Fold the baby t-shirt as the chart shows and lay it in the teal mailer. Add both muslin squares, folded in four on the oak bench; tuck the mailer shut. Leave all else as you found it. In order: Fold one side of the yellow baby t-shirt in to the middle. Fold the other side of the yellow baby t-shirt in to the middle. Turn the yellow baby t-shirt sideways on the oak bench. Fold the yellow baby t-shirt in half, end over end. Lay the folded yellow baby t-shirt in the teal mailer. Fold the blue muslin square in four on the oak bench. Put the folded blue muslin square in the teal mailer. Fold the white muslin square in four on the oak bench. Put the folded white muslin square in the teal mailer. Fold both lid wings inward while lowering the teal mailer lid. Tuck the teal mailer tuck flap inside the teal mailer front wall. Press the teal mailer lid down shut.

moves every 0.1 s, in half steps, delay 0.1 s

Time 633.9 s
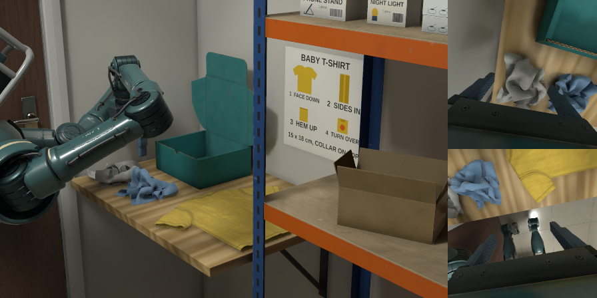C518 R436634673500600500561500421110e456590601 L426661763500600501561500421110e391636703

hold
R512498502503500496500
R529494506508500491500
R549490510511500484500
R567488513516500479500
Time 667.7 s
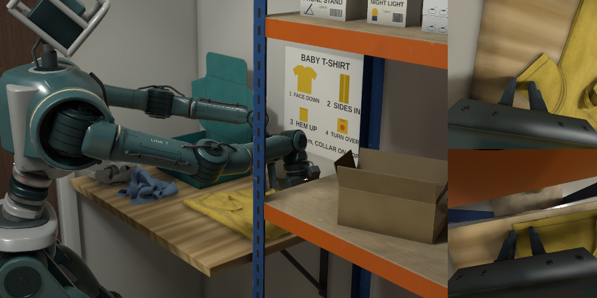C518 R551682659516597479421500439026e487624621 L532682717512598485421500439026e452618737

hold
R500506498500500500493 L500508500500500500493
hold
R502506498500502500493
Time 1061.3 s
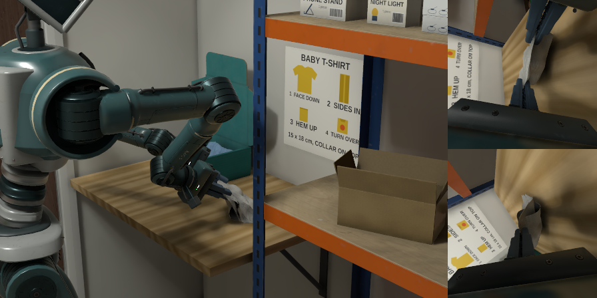C518 R500666669575550543445584498003e493585606 L499666689583554488445584498003e387624730

R486518499500500510500 L486520499500500512500
R488518500500500512500 L486520499500500510500
R490520498500500512500 L488518500500500510500
R488520500500500512500 L490518500500500512500
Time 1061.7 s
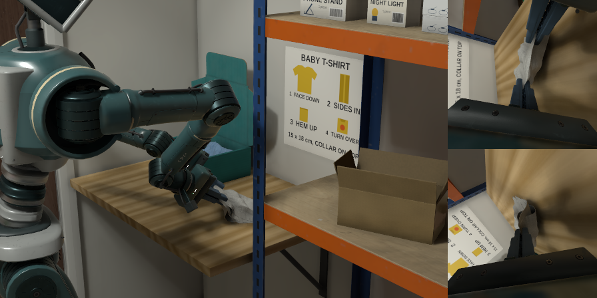C518 R497670669571556543439579498003e493586606 L496670689579560487439579498003e388623731

R488518500500500512500 L490518500499500514500
R490516500500500512500 L490516500499500514500e513484507
R492516498499500514500 L492516500499500514500
R492516498499500514500 L492516500500500512500
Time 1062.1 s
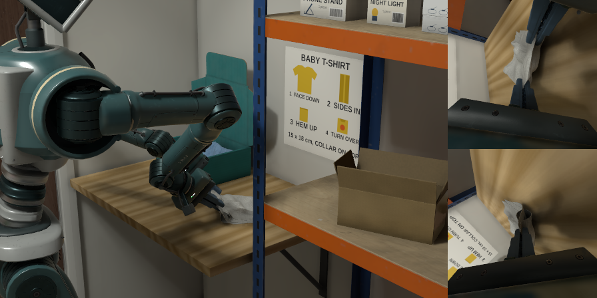C518 R494675669565563543431572498003e494587604 L494675689571569487430572498003e391620732

R494516499500500512500 L494516499500500512500
R494512499500500510500 L496510499500500510500
L498504500
hold
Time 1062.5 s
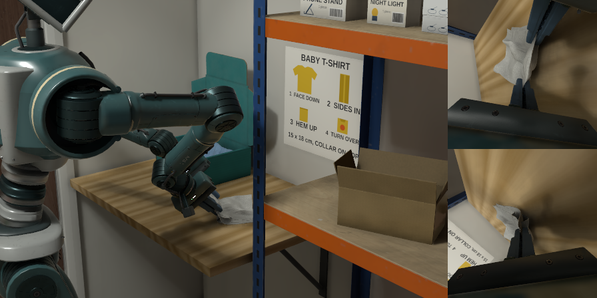C518 R493677669560568543426567498003e495588603 L493677689567574487426567498003e392619732

hold
R500500500500500500525 L500500500500500500527
hold
hold
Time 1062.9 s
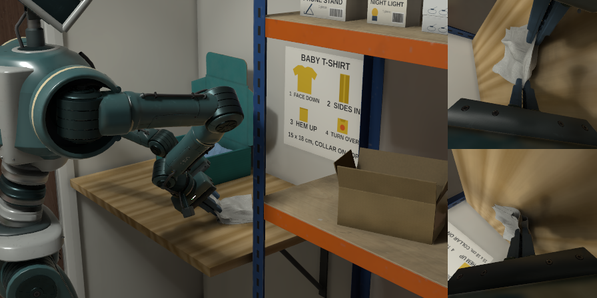C518 R493677669560568543426567498003e495588603 L493677689566574487426567498013e392619732

L500500500
hold
hold
hold
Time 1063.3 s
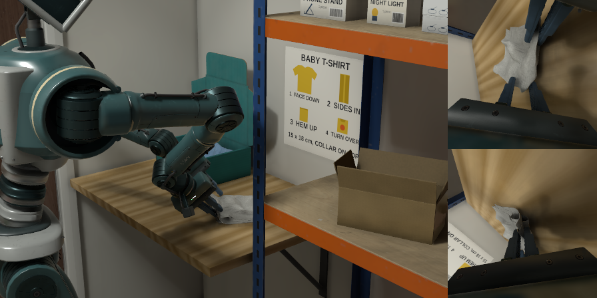C518 R493677669560568543426567498018e495588603 L493677689567574487426567498030e392619732

hold
hold
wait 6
R498494502500500502500 L498496502
R494490501499500504500 L493490503500500502500
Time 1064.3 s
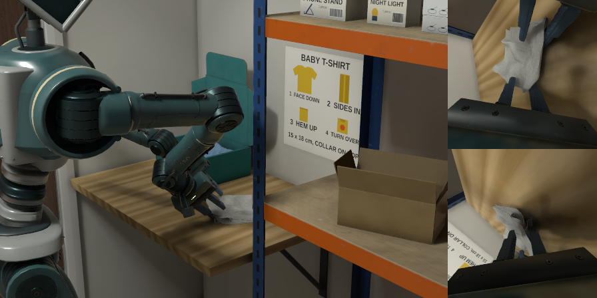C518 R493677669560568543426567498028e495588603 L493677689566574487426567498030e392619733

R490484498499500506500 L489484502499500506500
R488480498499500506500 L489480502499502506500
R488478498499500506500 L489478502501500506500
R486478497499500506500 L485480501500500508500
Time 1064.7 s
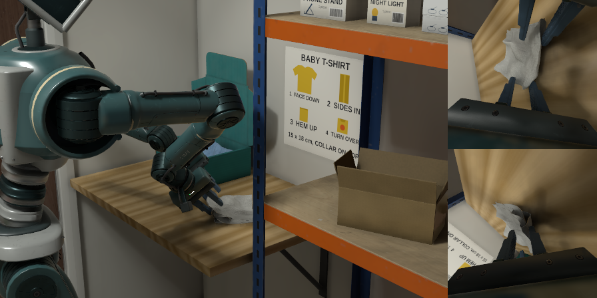C518 R490673669557571542423563498028e496584601 L490673689563576487423564498030e392616734

R488478498501500506500e502474498 L488478500498500508500
R488480498501500506500e503478496 L488480500499500506500
R490484498499500506500 L489482502499500504500
R494488499499500504500 L492486500499500504500
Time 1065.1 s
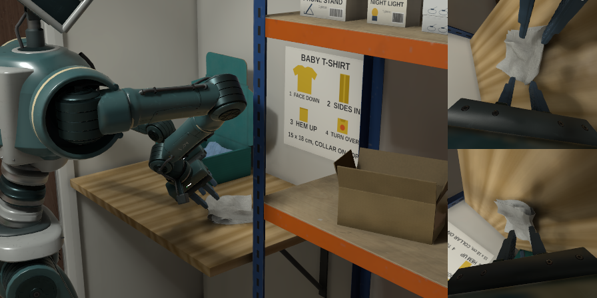C518 R488669668554573542420560498028e496580600 L488669689560579486420560497030e391613736

R496494501
R498498500
hold
R500500500
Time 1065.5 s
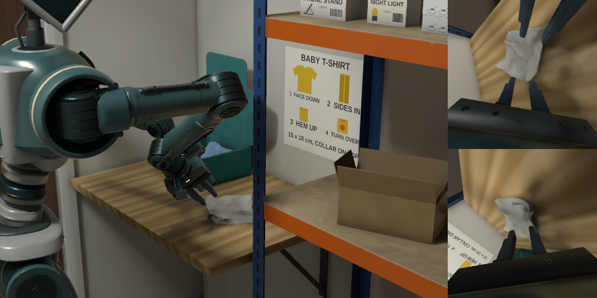C518 R487667668553574542419559497028e497579600 L487668689559580486419559497030e391612736

R500500500500500502516 L500500500500500502514
R502502498498500508500 L502502500499500506500
R504504499498498512500 L504504499498498512500
R507506497499496518500 L505504495496498520500
R509506498497496524500 L505506493495498524500
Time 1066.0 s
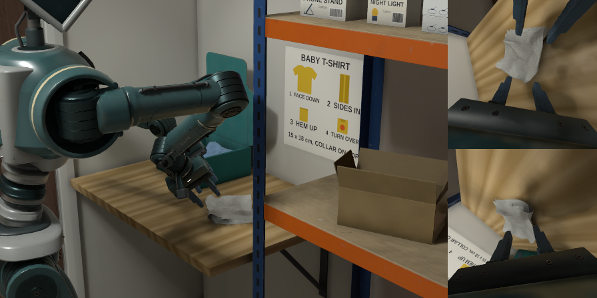C518 R488668668547578542416553496044e498578597 L487668689554583485416554496044e395611736

R509504496497498526500 L507506493495498526500
R507504495495496526500 L507506493495496526500
R507506495495496527500 L505506493495496526500
R509506496497496528500e510504467 L505504493495498526500
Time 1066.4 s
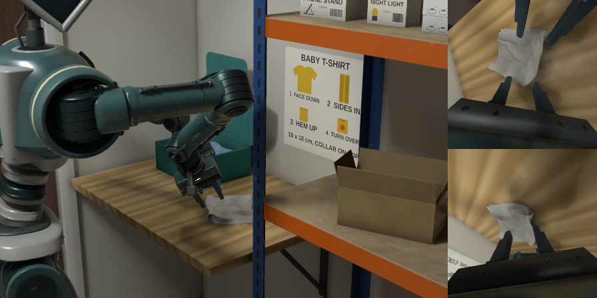C518 R490669667530586541407536492044e500575591 L489669688537591483407536492044e404610733

R507504495497496526500e511510465 L505504493495498527500
R507504497497496524500 L507504493495496526500
R506502499498498520500e506510479 L505504495494496519500
R505502497497498516500 L503502496495498515500
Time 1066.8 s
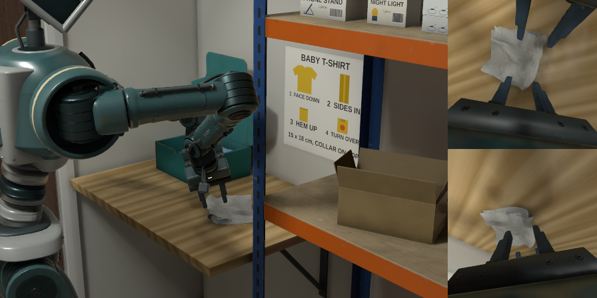C518 R492670666511591539402516489044e502577584 L490670686518596480402516489044e412609729

R500502498498498510500 L503500496
hold
R500500500
hold
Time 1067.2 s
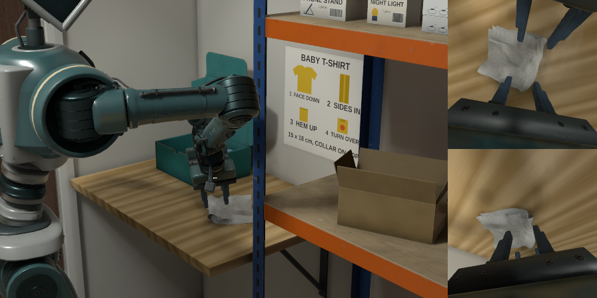C518 R492670666506592538401512488044e502578584 L490670686515597479401512489044e414609728

R500504498 L500504500
R498518498 L498520502
R496536497 L496536501
R494544497 L494544501
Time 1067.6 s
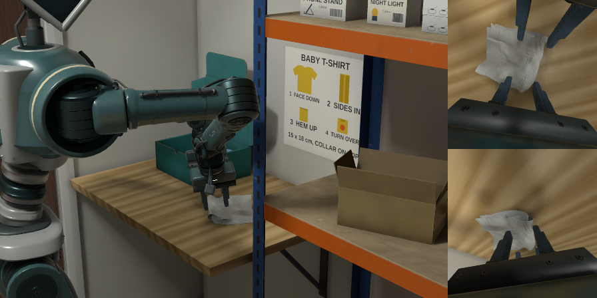C518 R491674666506592538401512488044e502581584 L490674686515597479401512488044e413611727

R494540497500500498500 L494542501
R496526499 L496528501
R500512502 L498506500
R502504502 L500496500
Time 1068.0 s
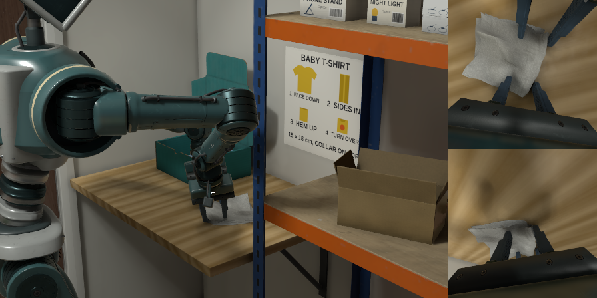C518 R491680666507592538401512488044e502585585 L489680686515597479401512489044e413613726

R500504502
R500504502 L500502500
R502504502 L500506498
R502504502 L500506498
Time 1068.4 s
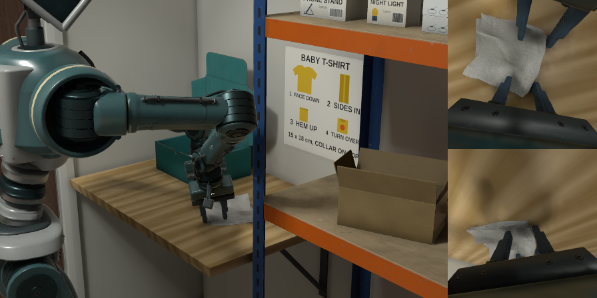C518 R491681666507592539401513488044e502586586 L489680686515597479401513489044e413613726

R500504500 L500504498
L500504500
R500504500
hold
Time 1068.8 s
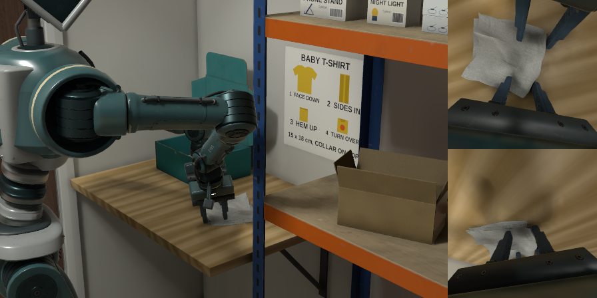C518 R491681666507592539401512488044e502586586 L489681686515597479401513489044e413614726

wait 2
L502502500
L502504500
R500506502 L500506498
L500506498
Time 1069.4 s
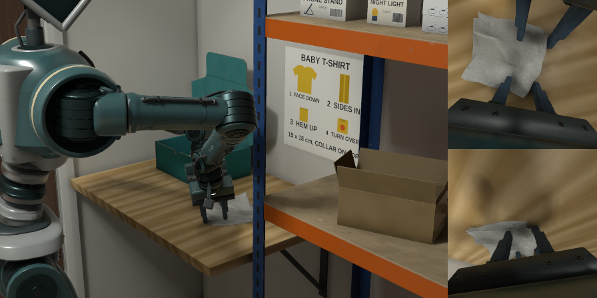C518 R491681666507592539401512488044e502586586 L489682686515597479401513489044e413614726

hold
L500506498500500502500
R500504500
hold
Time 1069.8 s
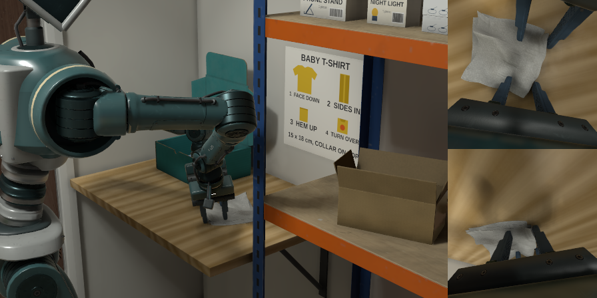C518 R491681666507592538401512488044e502586586 L489682686514597479401512489044e414614725

hold
R500506502
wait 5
R500504500
hold
hold
R500506502500500500493 L500506498500500498493
hold
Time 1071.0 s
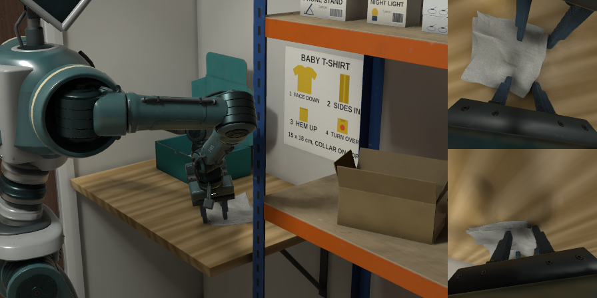C518 R491681666507592539401512488043e502586586 L489682686514597479401512489044e413614726

R504504501500502498493 L504504499498500498493
R506504501 L504504501498500500493
R504504501500500500493 L502504500500500500493
L500504500500500500493
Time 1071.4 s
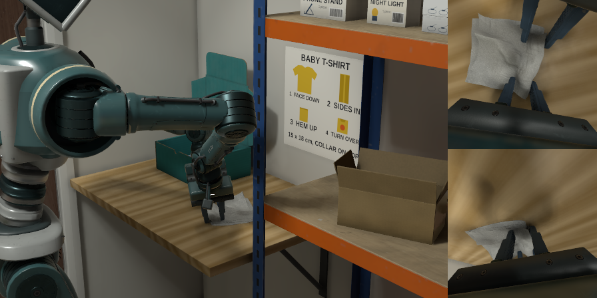C518 R490681666507592539401512489028e502586586 L489682686514597479401512489027e413614725

R504504503500500498493 L500504498500500500493
L500506500500500500493
R502504502500500500493 L500506500500500500493
L500506500500500500493
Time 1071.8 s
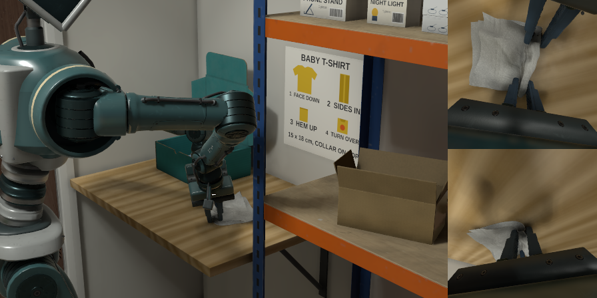C518 R491682666507592539402513488014e501587586 L490682686514597479401512489014e413614725

R502506500500500500495 L500506500500500500494
hold
R502506498500500500497
hold
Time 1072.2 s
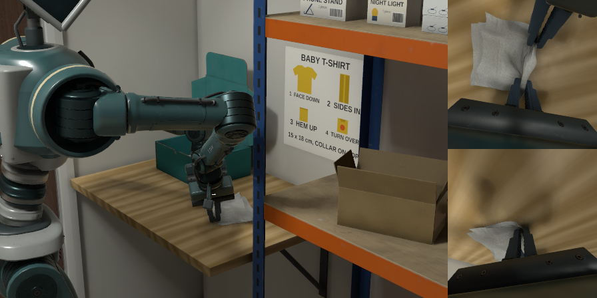C518 R491682667507592539402513488004e501587586 L490682686515597479401513489011e413614725

L500506502500500502496
hold
R500508500498502502497
hold
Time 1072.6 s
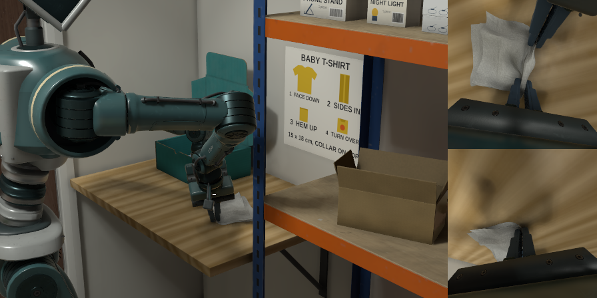C518 R491682666507592539402513488003e501587586 L490682686514597479401512489010e413614725

R500506498
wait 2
R502508500
L498506502
R500506498
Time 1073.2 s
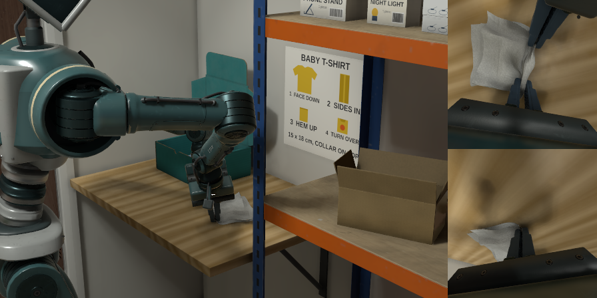C518 R491682667507592539401513489003e501587586 L490682686515597479401512489010e413614725

L500506502
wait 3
R504498499500500498500 L502498500502500498500
R508488500501500496500 L506488501503500496500
R512478500499500494500 L512476502501500494497
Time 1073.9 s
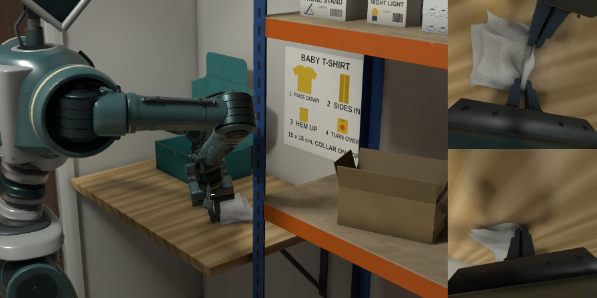C518 R491681667508592539402514489003e502586585 L490681685515597479402513489010e413614726

R512468500500500492500 L514466501500498492497
R514464503502500490500 L514462501502500490497
R513464505502500490500 L514464503502500490497
R513464505500500490500 L516464503502500490497
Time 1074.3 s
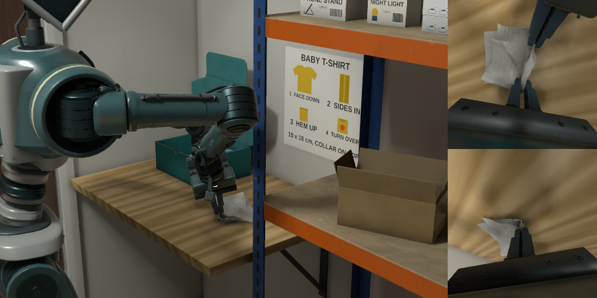C518 R494674667514591540403520489003e502582584 L493674686522596480403520489009e413611728

R515466507500500490500 L515464505500500490497
R513466509502500490500 L513466507500500490500
R513468509502500490500 L513468509502500490497
R513468509500500488500e496474509 L513468509502500490500
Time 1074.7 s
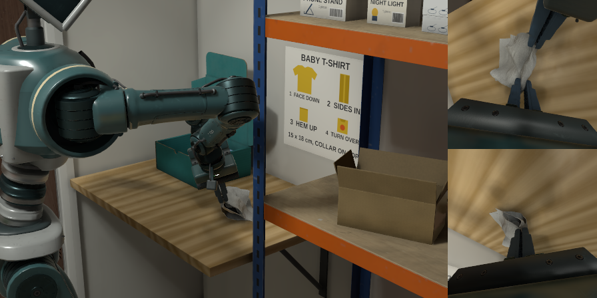C518 R497666668521589540404527489003e502577584 L496666687529594481404527489009e412609729

R512468511500500488500 L513466509500500488500
R512468511502500488500 L512468511500500488500
R514468511502500488500 L514468511502500488500
R514470511500500488500 L515468509502500488500
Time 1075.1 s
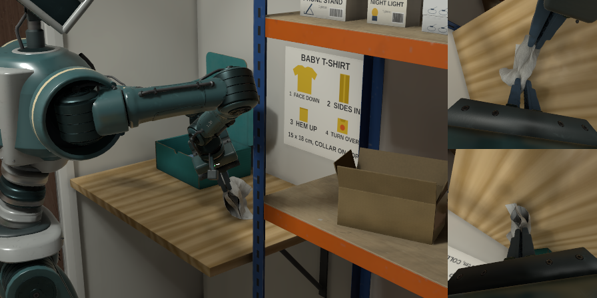C518 R500659671529586541407536489003e502572586 L499659689537591482407535489009e410608731

R514470513501500486500 L514468513503500486500
R514468513503500486500 L514470513503500486500
R514470511502500488500 L514470511500500488500
R516472511502500488500 L516470513500500488500e492484509
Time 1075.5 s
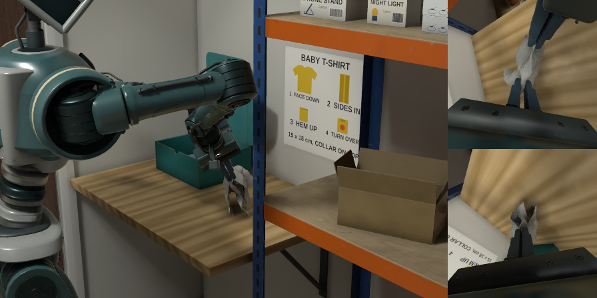C518 R503653673537583542411545490003e501569587 L502652691546587483411544490009e408606733

R518472514501500486500 L516472513503500486500e493488507
R517472516501500486500 L516472513503500486500e495492505
R518474514502500488500 L516472513500500488500
R518472514502500488500 L517472516500500490497
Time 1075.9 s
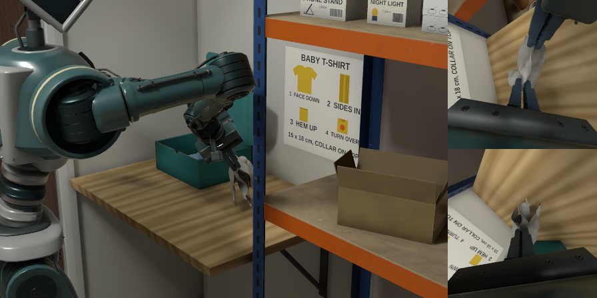C518 R507647676545579543416553490003e500566589 L505646694554583484416553490006e407604734

R518472514502500488500 L517474516502500490500
R517474516500500490500 L517474516502500490500
R519476516500500490500e491482515 L519476516502500490500
R519476518502500490500e491484515 L519476518502500490500
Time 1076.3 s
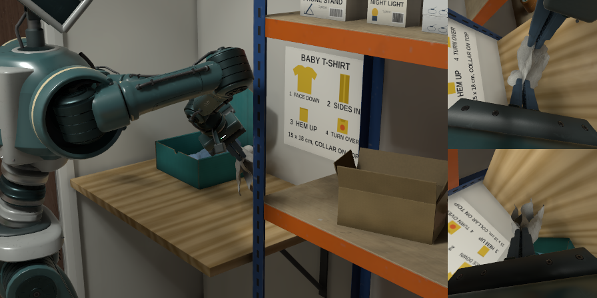C518 R511641679551574544420560490003e498563591 L509640698560579485420559491004e407602735

R519476520502500490500 L519474520502500488500
R521476520502500490500 L518476522502500490500
R520476522502500490500 L520476522502500490500
R520478524502500490500 L520476522500500490500
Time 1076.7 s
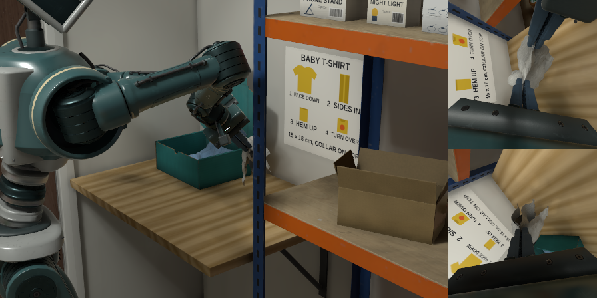C518 R515635684556570545425566491003e497562594 L513635702566574486425565492004e407601735

R522478525500500490500 L520478524500500490500
R522478525500500490500 L521478527502500490500
R522478525502498492500 L521478527502500492500
R521478527502500492500 L521478527502500492500
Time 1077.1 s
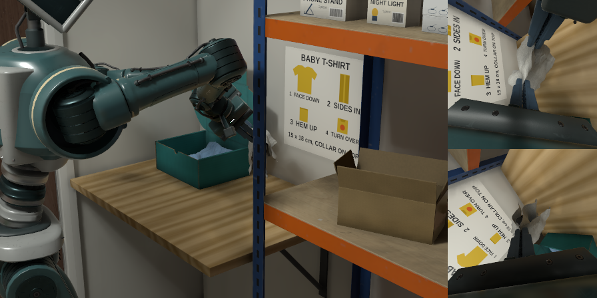C518 R520630690561565545430571491003e495561597 L519629708571569486430571492004e407600735

R521480527502500492500 L521478527502498492500
R521480529502500490500 L521480529502498492500
R523480527502500492500 L521480529502500492500
R520484522501500494500 L518484524502500492500
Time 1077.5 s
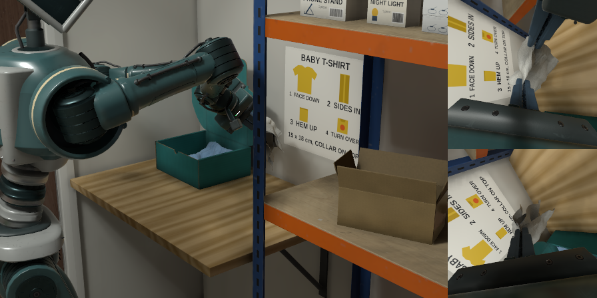C518 R524626695564561546434575492003e493562602 L523625713575565487434574492004e409599735

R513488517501500494500 L515490517
R506494509 L508494510500500498500
hold
hold
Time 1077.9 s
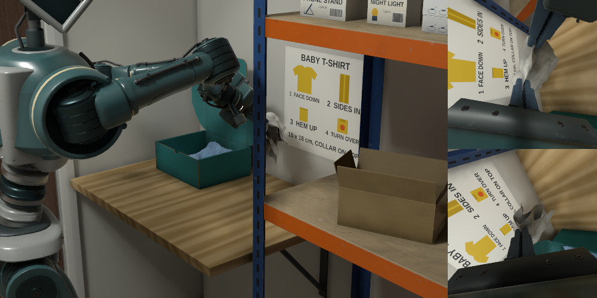C518 R527624698566559546437577493003e492562603 L526623717576563487436576493004e410599735

hold
hold
hold
R500500500
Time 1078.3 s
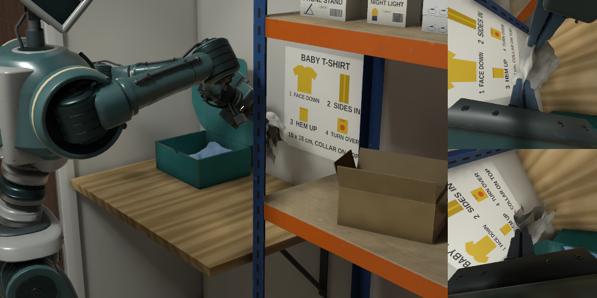C518 R527624698566559546437577493003e492562603 L526623717577563487436576493004e410599735

hold
hold
hold
hold
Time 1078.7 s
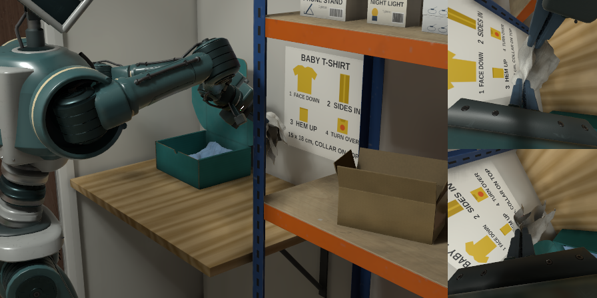C518 R527624698566559546437577493003e492562603 L526623717576563487436576493004e410599735

hold
hold
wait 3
Le502520492
Le505538485
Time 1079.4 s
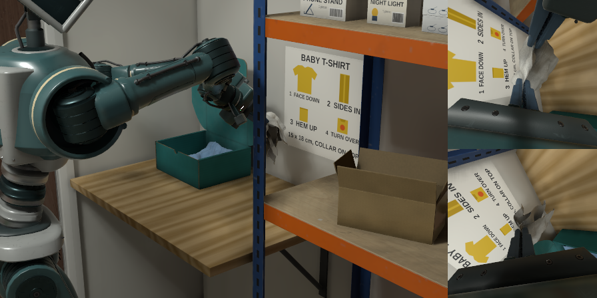C518 R527624698566559546437577493003e492562603 L526623717577563487436576493004e410601734

L500502500e506548479
L500502500e508546477
Le509546473
Le512544470
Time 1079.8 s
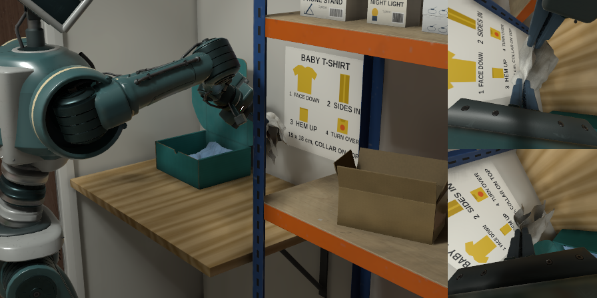C518 R527624698566559546436577493003e492562603 L526623716577563487436576493004e412611729

L500502500e512542468
Le515540466
Le515536466
L500500500
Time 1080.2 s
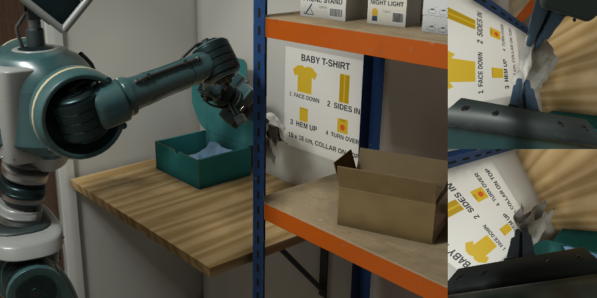C518 R527624698566559546436577493003e492562603 L526623717577563487436577493004e415619722

hold
hold
L500500500
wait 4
B499500504
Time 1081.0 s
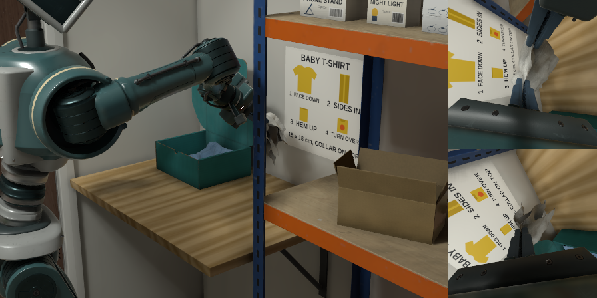C518 R527624698566559546437577493003e492562603 L526623716577563487436577493004e415620721

B499500516
B498499533
B497499548
B497499559
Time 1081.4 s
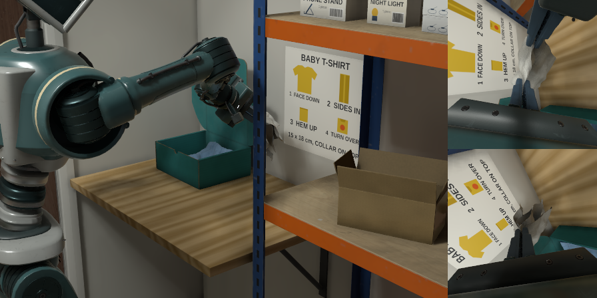C518 R520624707563559550437577488003e492562612 L518623725577563493437577489004e404620722

B497499563
B497499561
B497499552
B498499538
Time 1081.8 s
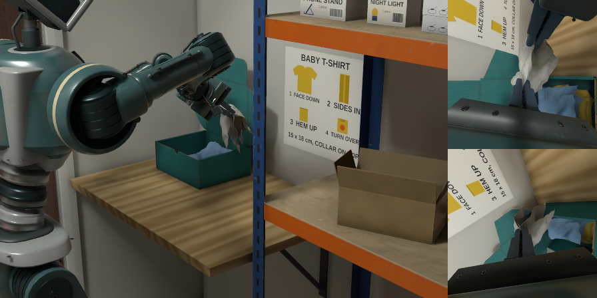C518 R499624728553559561440577477003e489562630 L493623746578563507440577477004e383620722

B499499521
B502499511
B508497518
B516495534
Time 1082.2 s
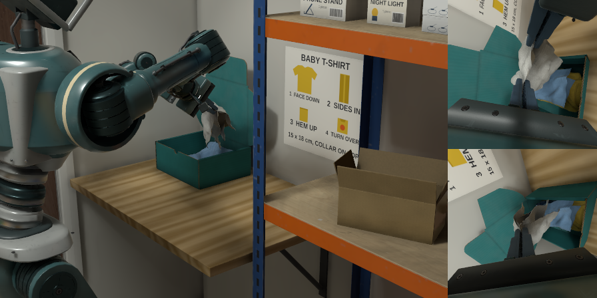C518 R492624735549559565442577473003e489562636 L485623752577563512442577473004e378620722

B521493545
B519494543
B513496529
hold
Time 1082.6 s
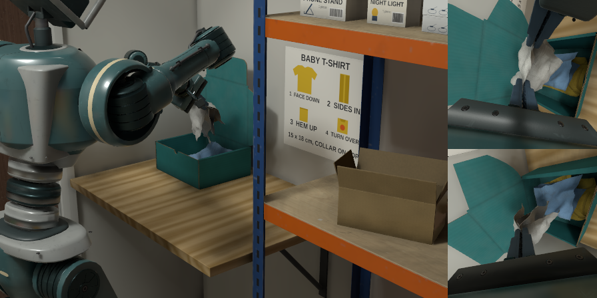C518 R483624751540559570446577466003e492562651 L474624767575563521445576466004e371620724

hold
hold
hold
hold
